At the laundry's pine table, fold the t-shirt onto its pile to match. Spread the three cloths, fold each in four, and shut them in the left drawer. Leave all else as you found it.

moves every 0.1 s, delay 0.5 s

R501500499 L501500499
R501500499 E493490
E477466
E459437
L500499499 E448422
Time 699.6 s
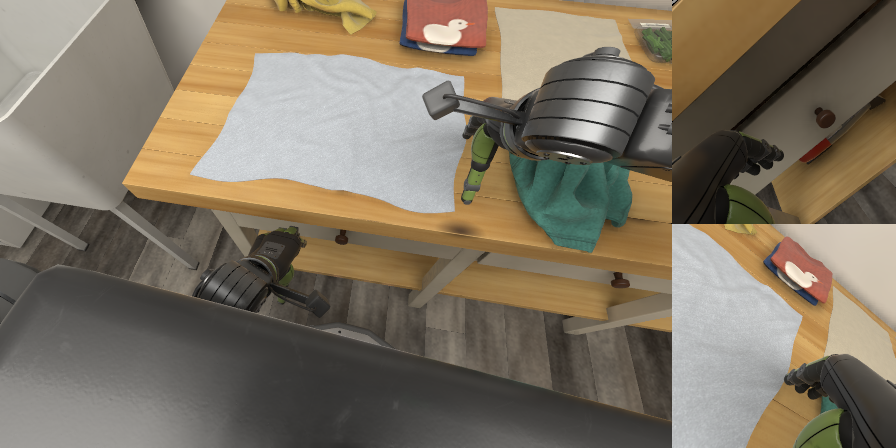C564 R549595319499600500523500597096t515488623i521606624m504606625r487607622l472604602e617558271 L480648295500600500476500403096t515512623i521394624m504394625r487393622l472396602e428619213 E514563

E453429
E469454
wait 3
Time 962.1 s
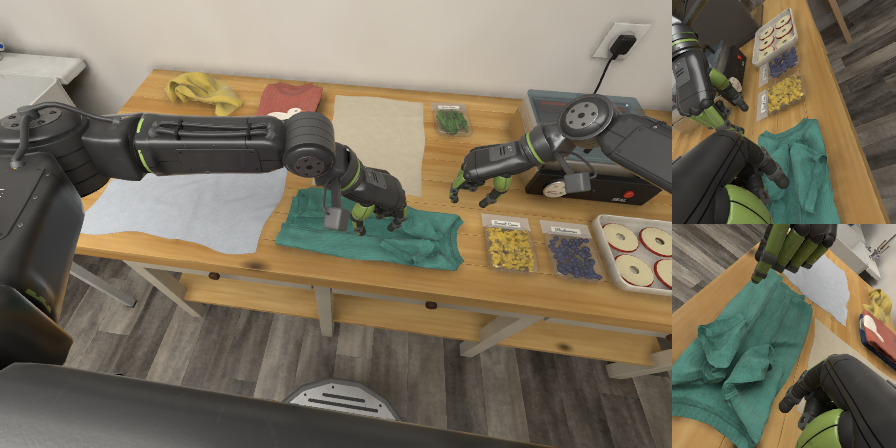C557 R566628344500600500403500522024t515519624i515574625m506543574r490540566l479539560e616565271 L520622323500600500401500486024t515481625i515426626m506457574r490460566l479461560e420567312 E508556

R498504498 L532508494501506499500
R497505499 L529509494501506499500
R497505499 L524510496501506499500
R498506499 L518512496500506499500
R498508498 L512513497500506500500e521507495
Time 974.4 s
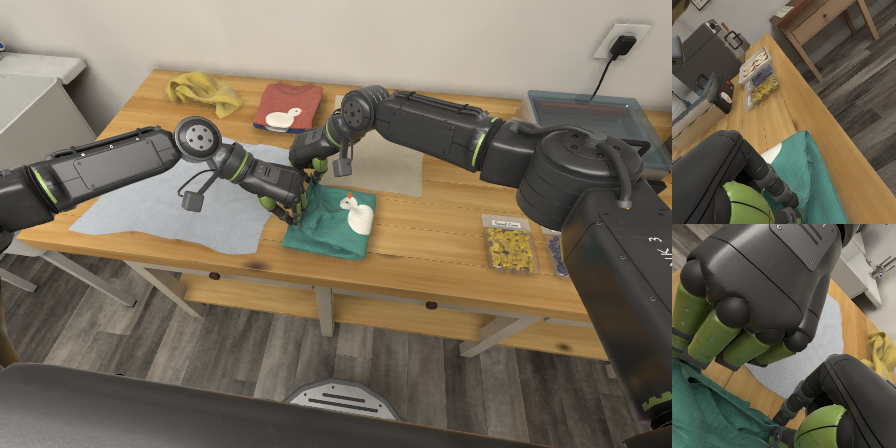C557 R486632361502599511402500521000t514542624i516556625m506545563r490543556l478542551e563567301 L479632334518598498403518513000t514463625i517449625m506455563r489457556l478458551e391576290 E508556

hold
hold
hold
hold
hold
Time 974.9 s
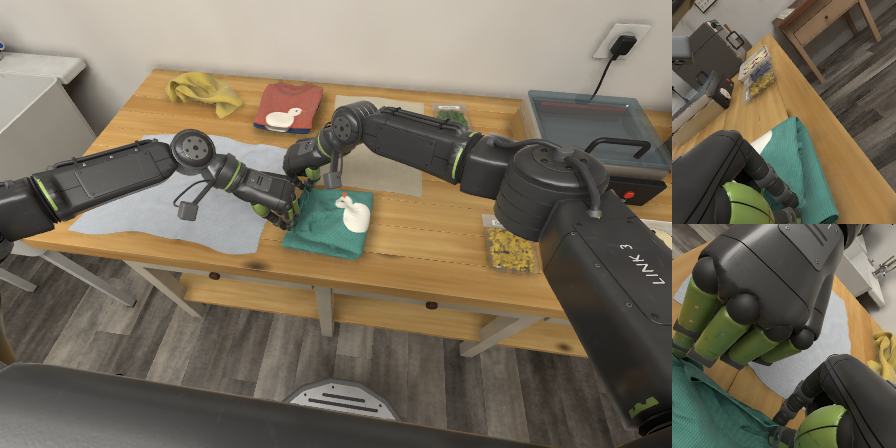C557 R482638362502599513402499521000t514542624i516556625m506545563r490543556l478542551e558571300 L476638335521598497403521513000t514463625i517449625m506455563r489457556l478458551e390578288 E508556

L501499498
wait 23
R501500497
R500501497 L500501498
R500502498 L498503497
R500502498 L497504496
R499503497 L497504496
R499502497 L498503496
R500502498 L498503497
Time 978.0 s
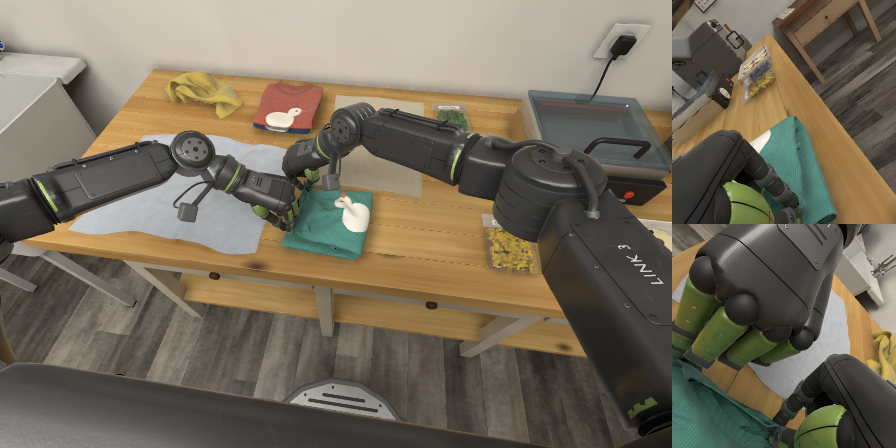C557 R482639362502599514402499522000t514542624i516556625m506545563r490543556l478542551e558572300 L475639334521598497403521513000t514463625i517450625m506455563r489457556l478458551e390578288 E508556

L499502497
hold
hold
hold
hold
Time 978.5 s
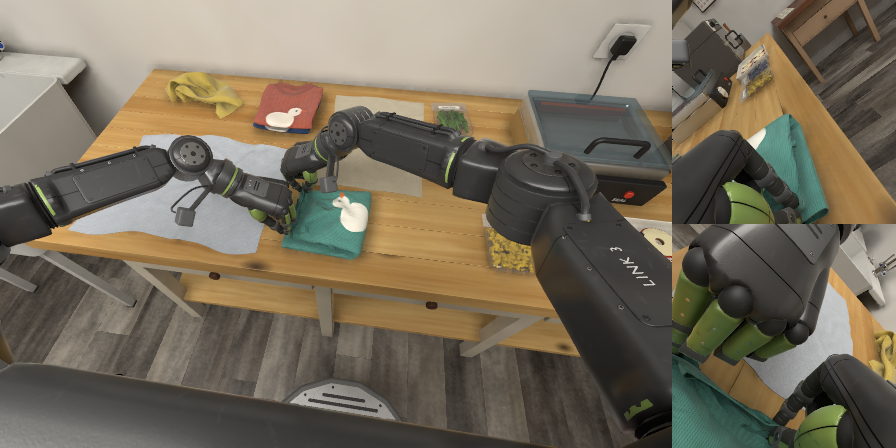C557 R481640362502599514402499522000t514542624i516556625m506545563r490543556l478542551e556573300 L474640333521598497403521513000t514463625i517450625m506455563r489457556l478458551e389578287 E508556

hold
R502499498
Li510542470
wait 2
Rt506539477i508463477r500500501 Lt507459477i509539473r500500501
Rt504521489i504478489m500499504r500500503l500500501 Lt504476489i504521488m500501504r500501502l501501503
Rt501496498i500500498m500497506r501496506l501498505 Lt502499498i500495499m500501506r500502505l501502507
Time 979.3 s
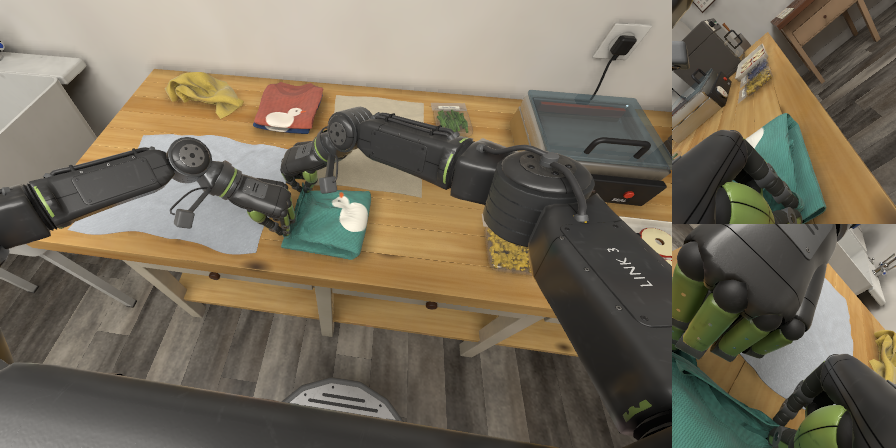C557 R481641363502599514402499522000t514542624i516556625m506545563r490543556l478542551e556573300 L473641333521598497403521513000t514463625i517450625m506455563r489457556l478458551e389579287 E508556

Rt500486500i498510500m500499509r500497508l501498507 Lt501510500i498484500m500502508r500502508l500502505
Rt500485501i497513501m500500507l501498506 Lt501512500i497483500m500501507
Rt500487501i498511501r500501503l500499504 Li498486501m500501504r500500504l500500502
Rt500495500i499503500m500500502r500500502 Lt500504500i499496500m500500502
Rt501500500m500500501 Lm500499501r500500502l501500502
Rt500501500i500499500 Lt500499500i500502500
hold
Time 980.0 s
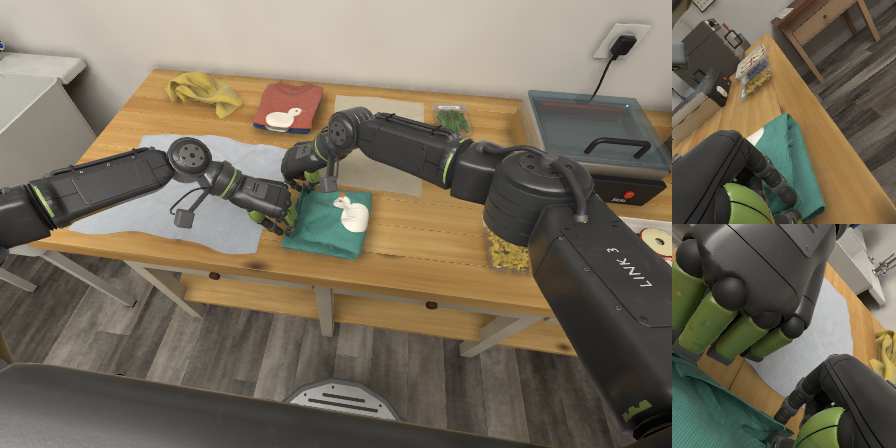C557 R481641363502599514402499522004t515534624i516561625m506543571r490540563l479540557e556573300 L473641333521598497403521513004t515467624i516440625m507457570r490460563l478460557e389579287 E508556

hold
Ll500500501
hold
R501497497 L500499499
R501495497 L500497499500499501500
R500491497 L500493499500498501500
R500486498 L500488498500497502500
R500482498 L499484498501497503500
R500481498 L498483499501496504500
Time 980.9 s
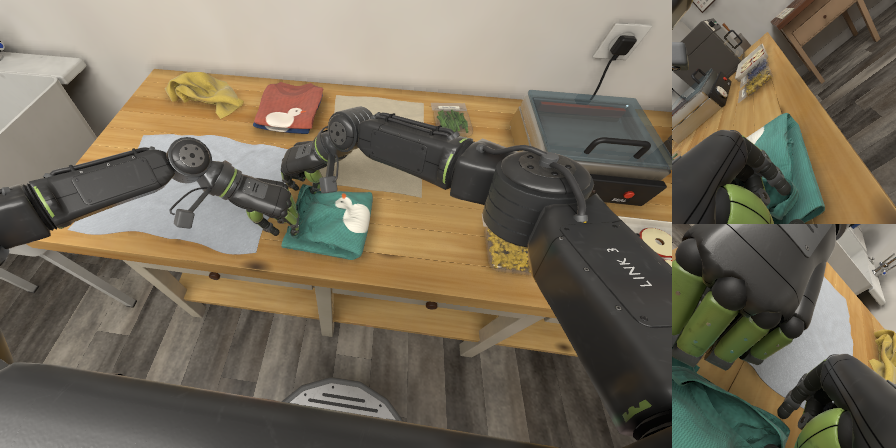C557 R481641363502599514402499522014t515526624i515567625m506543574r490540566l478539560e556573300 L473641333521598497403521513013t515473624i515433625m507457574r490460567l478461560e389579287 E508556

R500481499 L497484499500494504500
R501483499 L496485499499491503500
R501485498500499500500 L495486499499488503500
R502487498 L494487499499485503500
R503487498 L493488499499483503500
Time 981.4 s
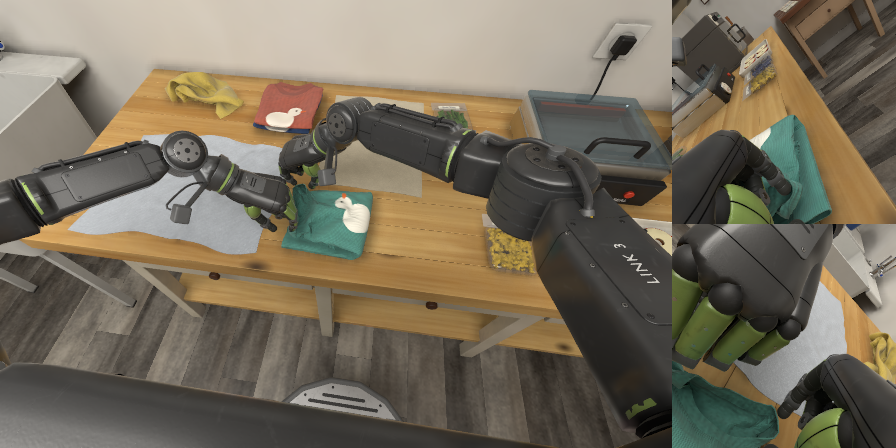C557 R480635363502599514402499522014t515526624i515567625m506543574r490540566l478539560e557569301 L473635333517598499402517509013t515473624i515433625m507457574r490460567l478461560e387575286 E508556

R503487498 L492489498499483502500
R503487498500499500500 L492489498499482502500
R504488498 L491489498499482503500e496489497
R505489498 L489490498499482503500
R505490498 L488491498499482503500
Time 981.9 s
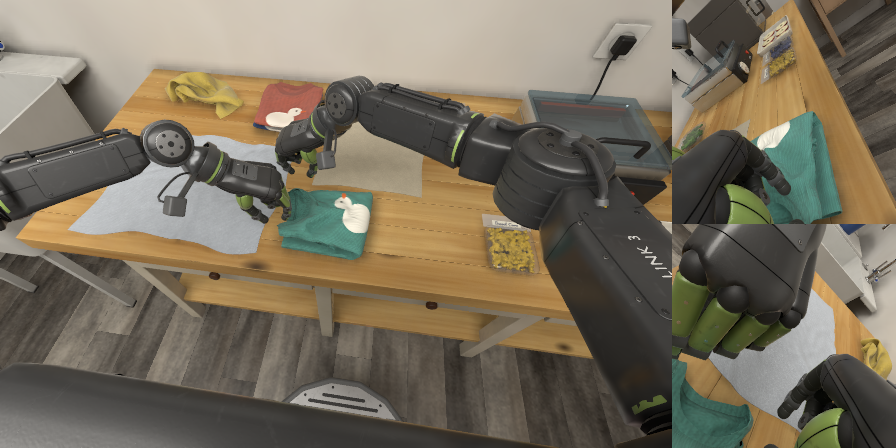C557 R480627364502599514402499521014t515526624i515567625m506543574r490540566l478539560e557566301 L469628334511599500401511487013t515473624i515433625m507457574r490460567l478461560e382569282 E508556

R506492499501499500500 L487492497498482503500
R507493499 L487493497498483503500
R507494498 L487494497499483503500
R507496497 L488496498499485502500
R506497497500499500500 L490497497499488502500
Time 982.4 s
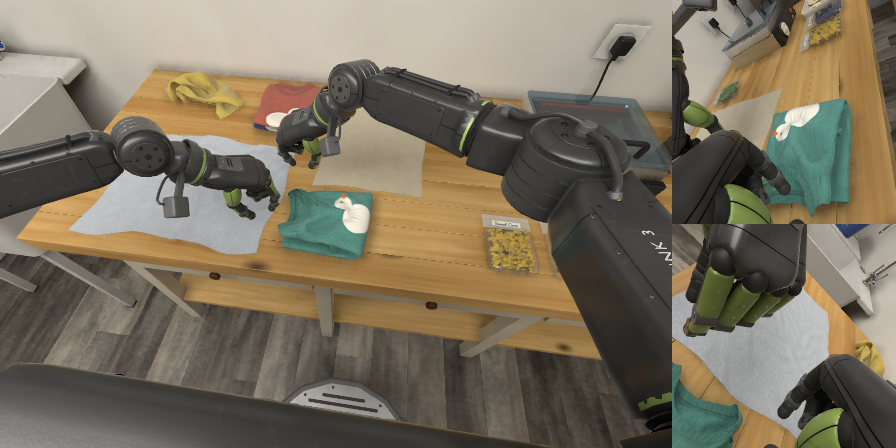C557 R482622364502599513402499520014t515526624i515567625m506543574r490540566l478539560e559564302 L464623334507600501409507459013t515473624i515433625m507457574r490460567l478461560e378564277 E508556

R505498498 L492499497499492501500
R504499498 L496499498500495501500
L498500499
hold
L501500498
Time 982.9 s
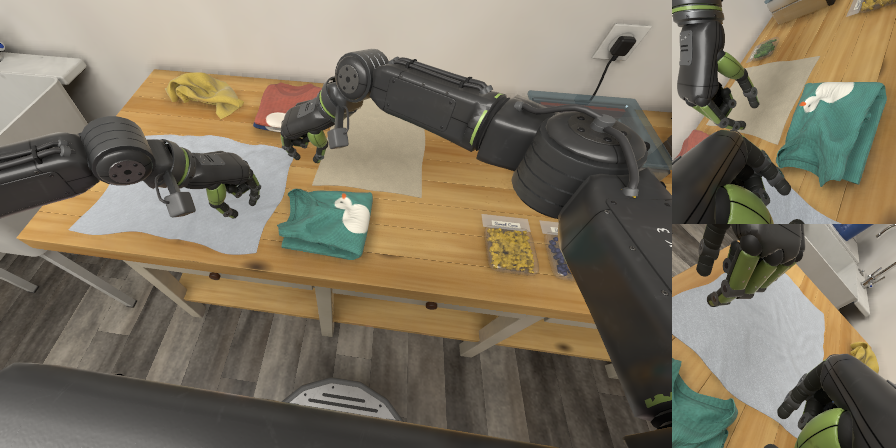C557 R484618365502599514402499519014t515526624i515567625m506543574r490540566l478539560e561562302 L456620334502600501426502433013t515473624i515433625m507457574r490460567l478461560e375561272 E508556

hold
hold
hold
hold
hold
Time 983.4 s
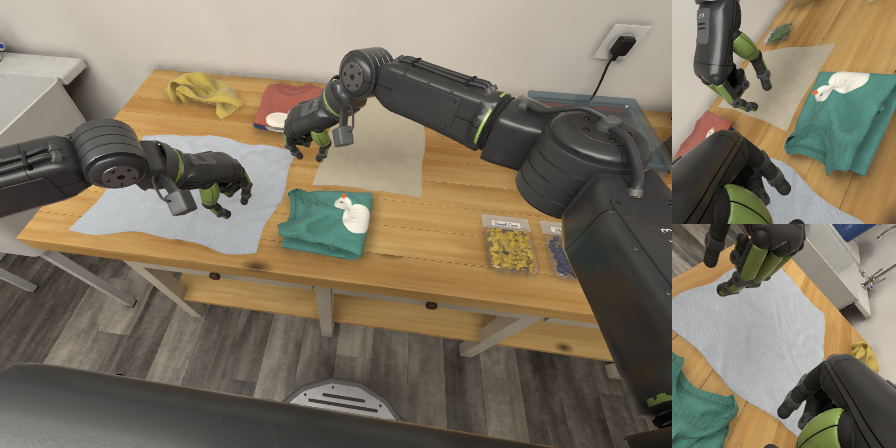C557 R486618365502599514402499518014t515526624i515567625m506543574r490540566l478539560e562562302 L454619333500600500432500427013t515473624i515433625m507457574r490460567l478461560e374560270 E508556

R501500496t500490500i500510500 L503501498500498500500t500511500i500490500
R500500495499500500500t500479500i500521500 L507501497500495500500t500513500i500488500
R499501495499499500500 L511503496500493500500i500490500
R498502494499499500500 L514504496500490500500
R499505493498499500500 L517506497500488500500
R499506493498499500500 L518507497500487500500
R498507494498498501500 L518508496500486501500
R497507493498498501500 L518508496500486501500
R498509493498499500500 L517509497500486500500
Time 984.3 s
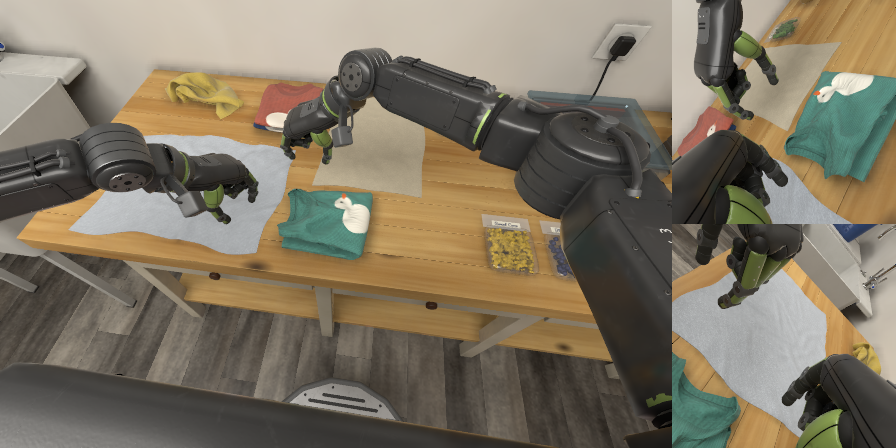C557 R485618364502599513402500518040t515509624i515585625m506543574r490540566l478539560e562562302 L456620333500600500437500422030t515484624i515422625m507457574r490460567l478461560e375561272 E508556

R499509493498499500500 L516510497500486500500e520514523
R499510494498499500500 L515511497500486500500
R499511494498498501500 L514511497500486500500
R498513492497498501500 L514512497500488500500
R499514492497498500500 L515513498500489500500
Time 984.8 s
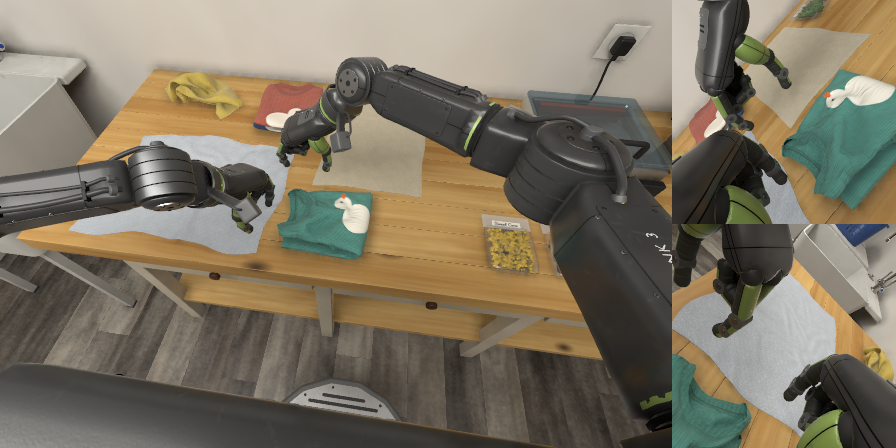C557 R483622362501600509401499515045t515505624i515588625m506543574r490540566l478539560e560565301 L465624332500600500457500409032t515486624i515421625m507457574r490460567l478461560e381568281 E508556

R499516493497498500500 L513515499500490501500
R500517494 L510516499500491501500
R500517495498499500500 L506517498500494500500
R501516496499499500500 L503517498500496500500
R501517495 L501517499
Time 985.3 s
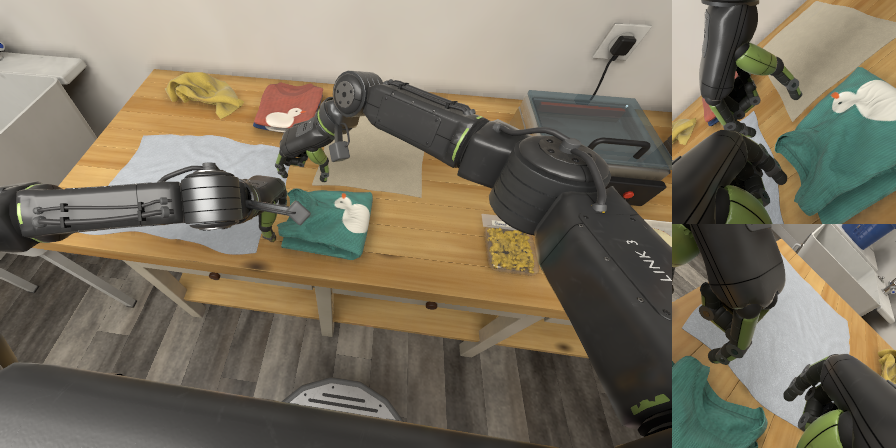C557 R482628360500600504401499512045t515505624i515588625m506543574r490540566l478539560e556569301 L473629331501600500481500402032t515486624i515421625m507457574r490460567l478461560e391576290 E508556

R502517495 L500517499
R502514496 L501516498e504504501
R502512496 L501514498
R502508495 L501511499
R502505495 L500508499
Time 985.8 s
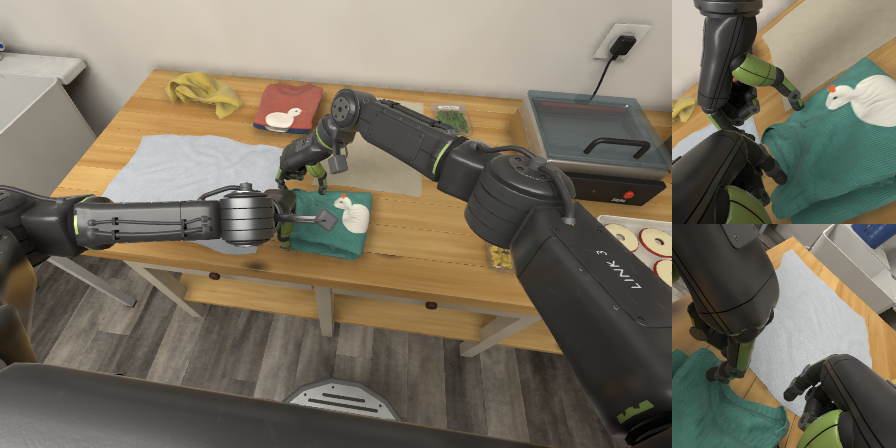C557 R481637359500600500400500510045t515505624i515588625m506543574r490540566l478539560e551575299 L477638331500600500495500400032t515486624i515421625m507457574r490460567l478461560e398583293 E508556

hold
R503504496 L500505498i500498500
hold
Rt500502501
hold
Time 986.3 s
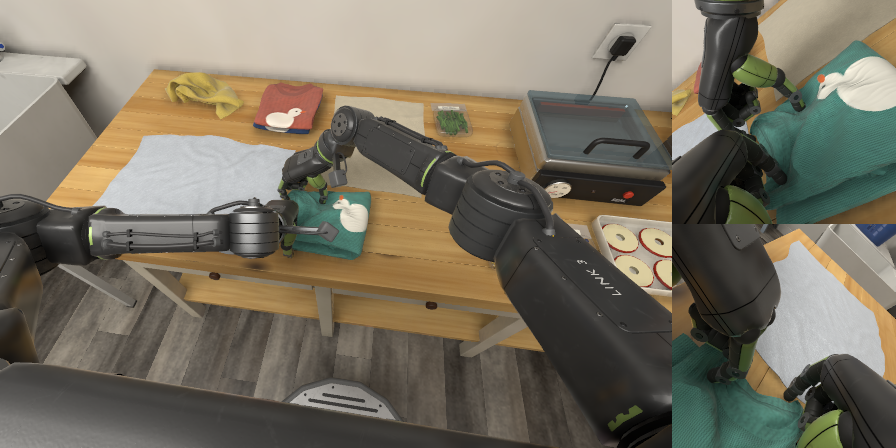C557 R481645359500600500400500510046t515504624i515588625m506543574r490540566l478539560e547579298 L477645331500600500496500400032t515486624i515422625m507457574r490460567l478461560e399586293 E508556

Rt500503501 Li501497501
hold
hold
R503504495500500501500 L500504498500500500500
R503503495500500500500t499503500 L500504498501500500500i500496501
R503503495500500499500 L500504497501500501500
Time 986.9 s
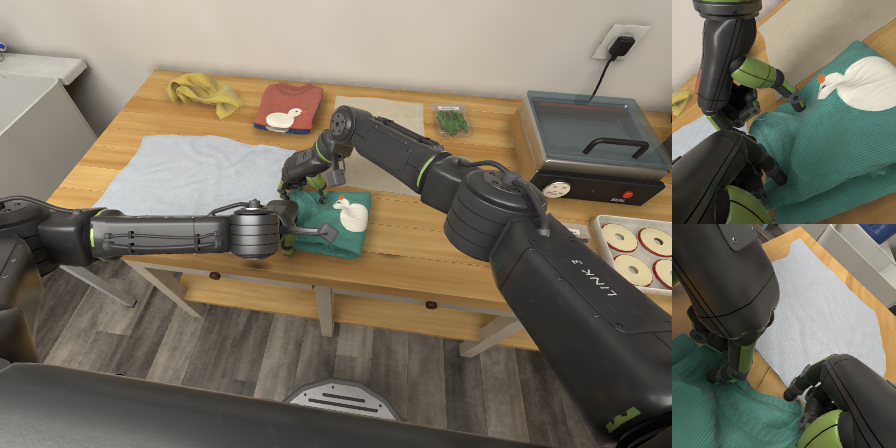C557 R481645359501600500400501510047t515504625i515588625m506543574r490540566l478539560e545578298 L477645332501600501496501400032t515486624i515422625m507457574r490460567l478461560e399587293 E508556

R503503495500500499500t499503500 L500504497502500501500
R503502495500500499500 L500504498502500500500
R503502495500500499500 L500504498502500500500
L500503498
R503501495500500500500
hold
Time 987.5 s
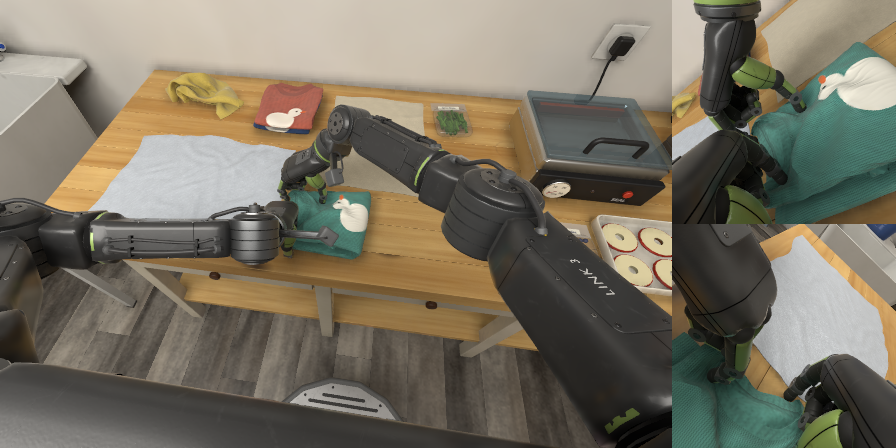C557 R481645359503600500401503510046t515505625i515588625m506543574r490540566l478539560e544578298 L477645332500600504496504400033t515486624i515421626m507457574r490460567l478461560e399587293 E508556

Rt499503499
Rt499506500i500494500 Lt500495501i500504500
Rt500506500 Li500505500
Rt500506500i500494500 Lt500495500i500506499
Ri500495500 Lt500495500i500506500
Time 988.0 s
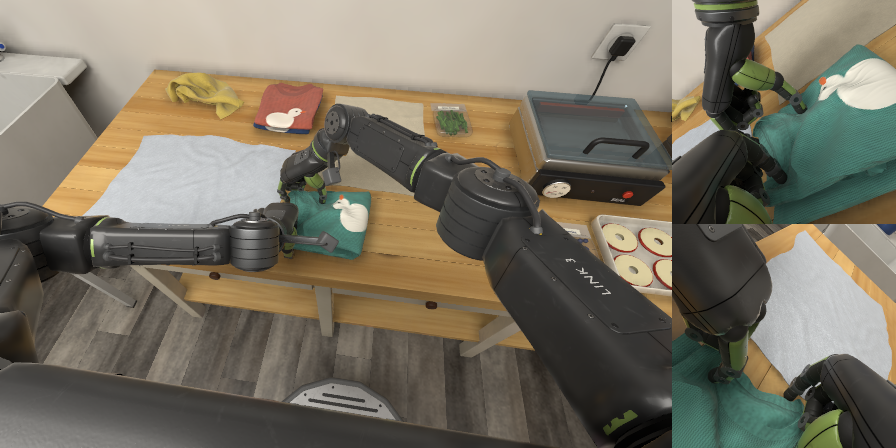C557 R481645359506600499401506510046t515505624i515588625m506543574r490540566l478539560e543577298 L477646332501600508496508400033t515486624i515420626m507457574r490460567l478461560e399588292 E508556

Ri500495500 Lt500495500i500506500
R502501494t499506500i500495500 Lt500496500i500506500
Ri500495500 Lt500496500i501507500
Rt500506500i500495500 Lt500495500i501507500
Rt500502500i500495500 Lt500495500i501508500
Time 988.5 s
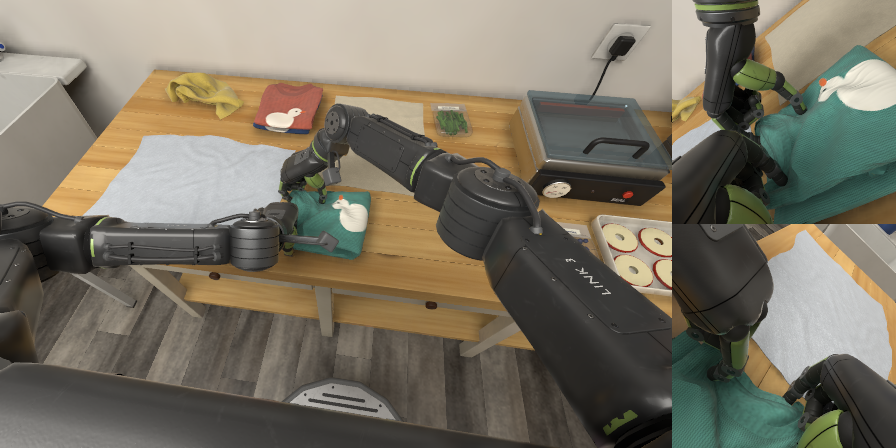C557 R481646359506600499401506510040t515507624i515581625m506543574r490540566l478539560e543577298 L477646332501600508496508400025t515480625i515424625m507457574r490460567l478461560e399588292 E508556

Ri500495500 Lt500495500i500503499
Ri500495500 Lt500495500
Ri500495500
Ri500495500 Lt499495500i500501500
Ri500495500 Lt499495500i500501500
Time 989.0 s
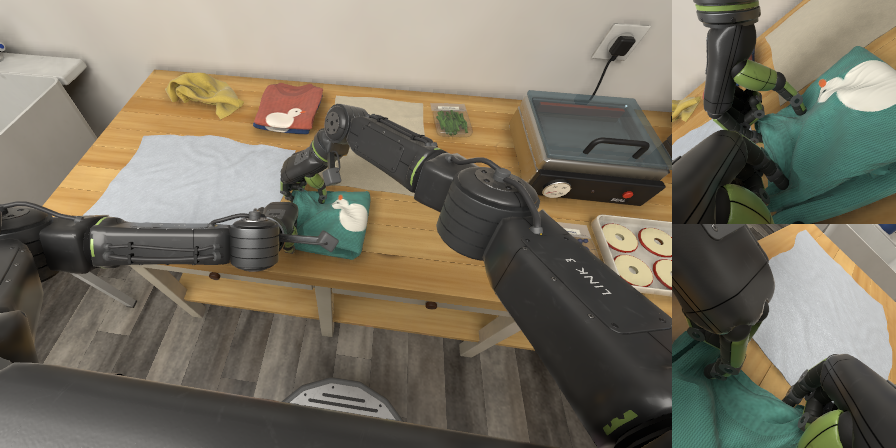C557 R481646359506600499401506510036t515507624i515573625m506543574r490540566l478539560e543577298 L477645332501600508496508400016t515473625i515428626m507457574r490460567l478461560e399588292 E508556

Ri500495500 Lt500495500
Ri500495500 Lt500495500
Ri501495500 Lt500495500
Ri501494500 Lt500495500i500501500
Ri501494500 Lt500494500
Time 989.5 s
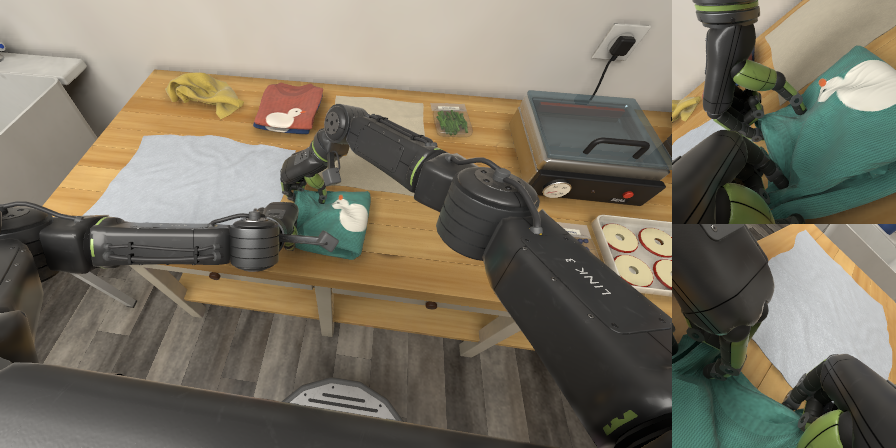C557 R481646359506600499401506510033t515507624i515567625m506543574r490540566l478539560e543577298 L477646332501600508496508400010t515467625i515427625m507457574r490460567l478461560e399588292 E508556

Ri500494500 Lt500493499
Ri500494500
Ri501494500
Ri501493498 Lt502485493i503518496m500500499r500500498l501500499
Rt500506501i500497499 Lt504471484i505533489m500500497r500500497l501500497
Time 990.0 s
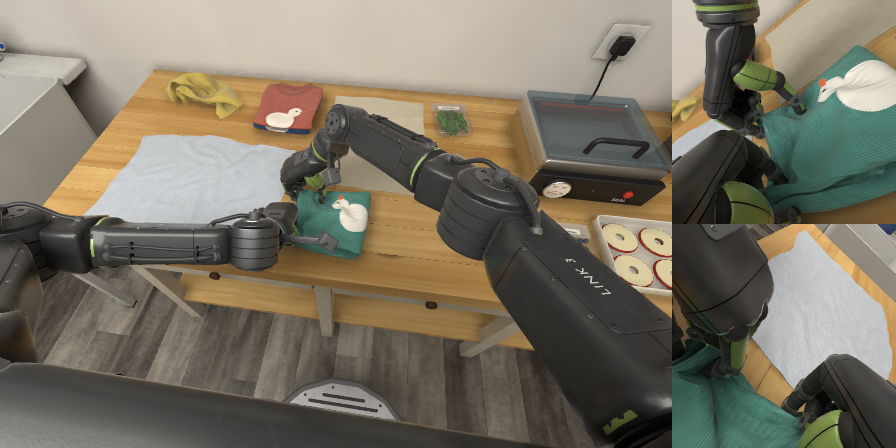C557 R481646359506600499401506510029t515507624i516558626m506543574r490540566l478539560e543577298 L477646332501600508496508400003t515459625i515426625m507457574r490460567l478461560e399588292 E508556

Rt501523498i503484493m500500498r500500498l501501499 Lt506464475i507542481m500500497
Rt502540492i506470483m500500497r500500497l501500497 Lt505467477m500500497r500500497l501500497
Rt504549485i508464474m500500497r500500497l501500497 Lt505467477m500500497r500500497
Rt504540485i506473479m500500497r500500497 Lm500500497r500500497l501500498
Ri506473478m500500497r500500497l501500497 Lm500500497r500500497l500500498
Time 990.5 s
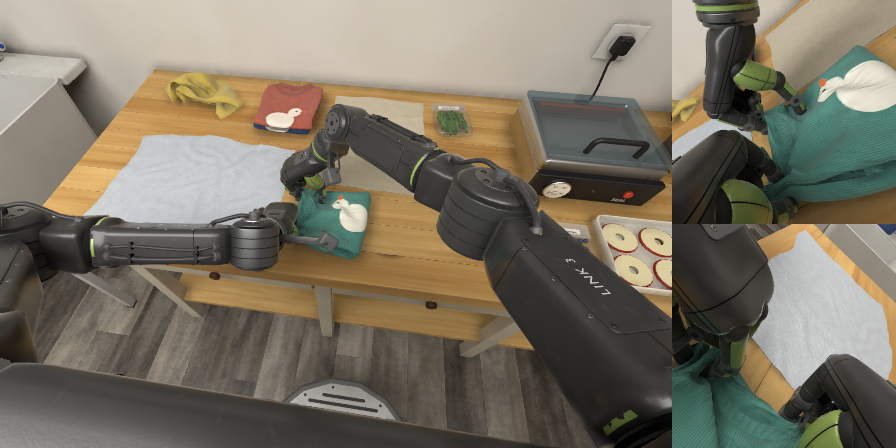C557 R481646359506600499401506510025t515507624i517550625m506543574r490540566l478539560e543577298 L477646332501600508496508400000t516450623i515430625m507456573r490460566l479461559e399588292 E508556

Rt505542483m500500497r500500497 Lt505467477m500500497l500500498
Rt505543482i507473477m500500497r500500497l500500498 Lm500500497r500499497l500500498
Rt505544482m500500497r500501497l500500498 Lm500500497l500499498
Rm500500497l500501498 Lr500499498
Rm500500497r500501498 Lm500499498r500499498l500499499
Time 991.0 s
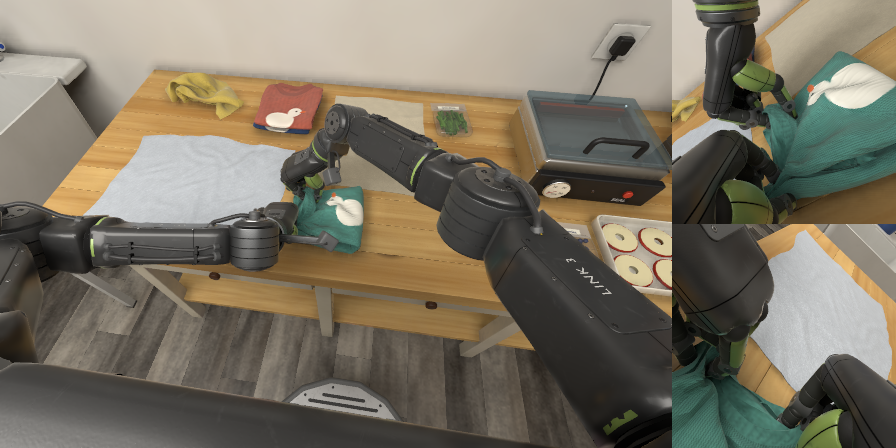C557 R481645359506600499401506510003t515522623i519536620m506543570r490540562l479539556e543577298 L477645332501600508496508400000t516449622i515430625m507456568r490460561l479460555e399588292 E508556

R503499494500500501500t506544481m500501498l500501499 L500501498499500501500r500499499l500499499
R503497494500500502500r500501499l500501499 L500499498498500502500r500499499
R504493495501500503500m500501499 L502495497498500503500r500498499
R505489495501500504500r499501499l500501499 L503490497498500504500
R506485495501500505500i507471476r499501499e510495503 L504486497498500504500
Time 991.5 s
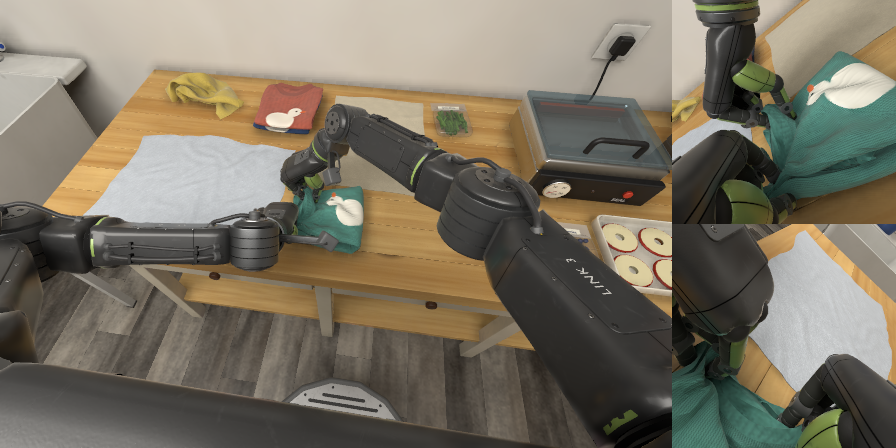C557 R481645359506600499401506510003t515523623i519538620m506543565r490541558l479540553e543577298 L477645332501600508496508400000t516449622i515430625m507456564r490459557l478459552e399588292 E508556

R507483496501500505500r500501499 L506485497498500505500
R508483496501500505500r500501499 L507485497499500505500
R507484496501500505500 L507485498499500506500
R508484496501500505500 L507485498498500507500e518493516
R509483496500500505500 L508485497498499507500e519493516
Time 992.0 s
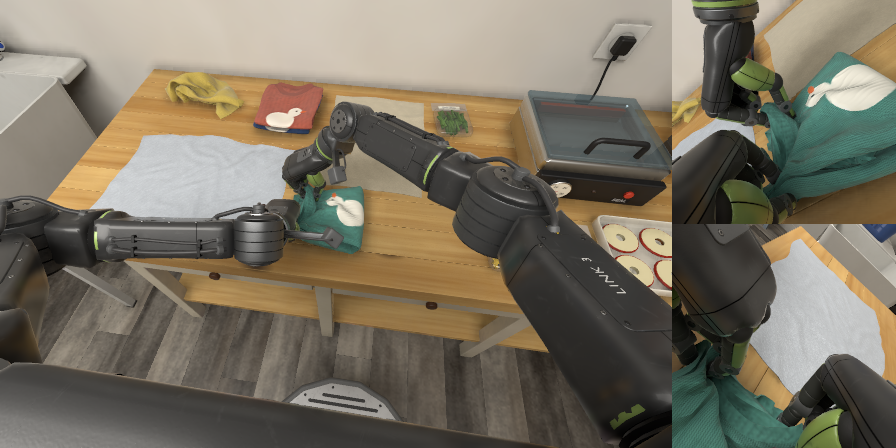C557 R482643358501600499400501510003t515524624i519538621m506545563r490542556l478541551e548577298 L478642331496600506496505400000t516449622i515431625m507455563r490457556l478459551e401587293 E508556

R510484495500500505500 L509485497499499507500e520494515
R510485495501500505500 L510486497499500506500
R509488496501500505500 L510488496499500506500
R508490496500500504500 L508490497499500505500
R507492496500500503500 L506493497499500504500
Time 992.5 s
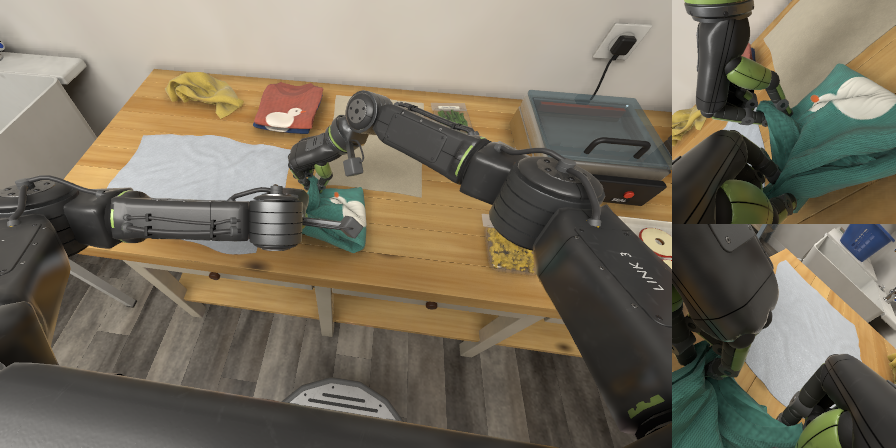C557 R484634358492600501401492509003t515524624i519538621m506545563r490543556l478542551e559575299 L480634330486599503495502400000t516449622i515431625m507455563r490457556l478459551e407585299 E508556

R505494497500500502500 L504495498
L503497498500500501500
hold
R500499497
hold
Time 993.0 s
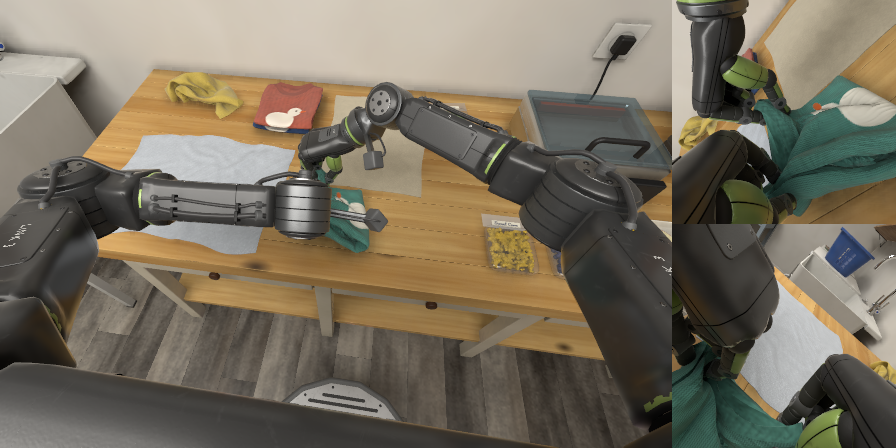C557 R488628357484599502402484509003t515524624i519538621m506545563r490543556l478542551e568575298 L484628330476597501496500400000t516449622i515431625m507455563r490457556l478459551e416582306 E508556

hold
hold
L500501498
hold
hold
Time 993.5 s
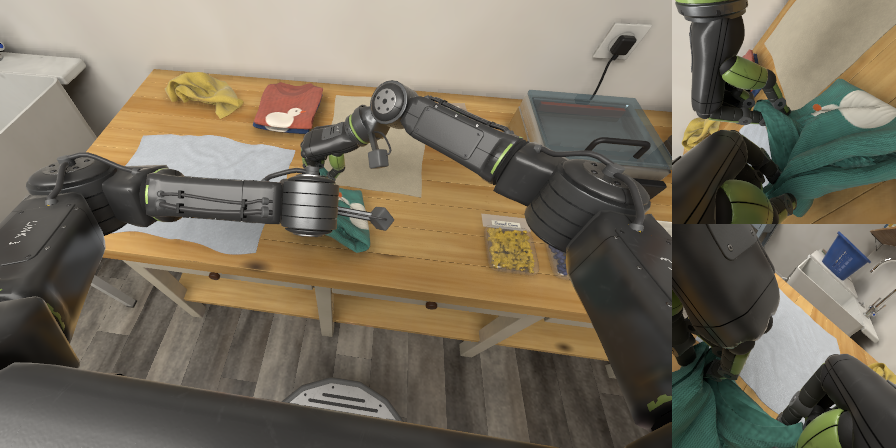C557 R489627357482598501402482509003t515524624i519539621m506545563r490543556l478542551e570575298 L485626329475597501496500400000t516449622i515431625m507455563r490457556l478459551e419582307 E508556

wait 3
R502496498500501500500 L501498498
R504493497 L502494498500501500500
R507488497501502501500 L504489498500503499500
R510485497501504501500 L505485498500503499500
R512481498500505501500 L507482498500504499500
R512479497500504501500 L508480498500505499500
R512478497500504501500 L507480498500505499500e503488505
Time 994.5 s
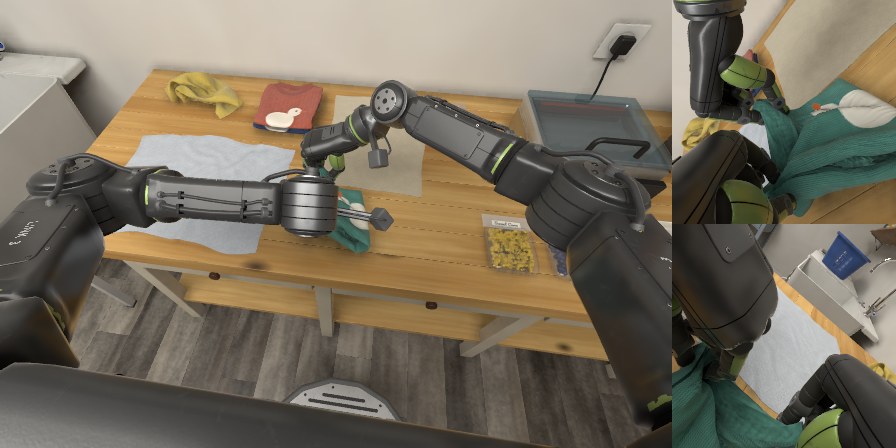C557 R489626357482598501402482510002t515524623i519539621m506545563r490543556l478542551e570574298 L485626329475597501496500400000t516449622i515431625m507455563r490457556l478459551e419582307 E508556

R512478497500505500500t506543481 L507479498500504498500e501480507
R512478498500505500500e509487500 L508479498499504498500e502476507
R512479497500504501500 L507480498499504499500e501475507
R511480497500504501500 L506482498500504499500e501477505
R509484498500503501500 L506485497500503499500e499483504
